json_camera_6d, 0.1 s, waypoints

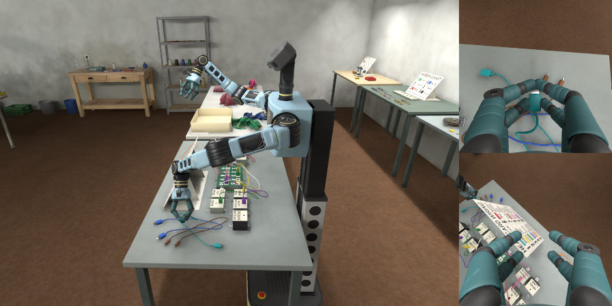R -250 -333 1625, -40 92 1, -68 -30 67, 40, tips 19 -28 131, 19 28 131, -19 28 131, -19 -28 131. L -206 285 1214, 4 100 -9, -100 4 -1, 0, tips 19 5 127, 19 -6 126, -19 -16 131, -19 14 130. Base. Camera 888, -2 -90 -43
{"right": {"position": [-0.250, -0.333, 1.625], "rotation": [-0.618, -0.260, -0.742, -0.678, -0.302, 0.670], "gripper": 0.040, "thumb": [0.019, -0.028, 0.131], "index": [0.019, 0.028, 0.131], "middle": [-0.019, 0.028, 0.131], "ring": [-0.019, -0.028, 0.131]}, "left": {"position": [-0.206, 0.285, 1.214], "rotation": [0.012, -0.086, -0.996, -0.999, 0.037, -0.015], "gripper": 0.000, "thumb": [0.019, 0.005, 0.127], "index": [0.019, -0.006, 0.126], "middle": [-0.019, -0.016, 0.131], "ring": [-0.019, 0.014, 0.130]}, "base": [0.000, 0.000, 0.000]}

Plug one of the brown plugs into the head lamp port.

{"right": {"position": [-0.249, -0.333, 1.624], "rotation": [-0.620, -0.253, -0.742, -0.680, -0.297, 0.670], "gripper": 0.040, "thumb": [0.019, -0.028, 0.131], "index": [0.019, 0.028, 0.131], "middle": [-0.019, 0.027, 0.130], "ring": [-0.019, -0.028, 0.131]}, "left": {"position": [-0.247, 0.287, 1.232], "rotation": [-0.307, -0.100, -0.946, -0.939, -0.130, 0.319], "gripper": 0.007, "thumb": [0.019, 0.011, 0.130], "index": [0.019, -0.015, 0.129], "middle": [-0.019, -0.013, 0.130], "ring": [-0.019, 0.011, 0.129]}, "base": [0.000, 0.000, -0.001]}
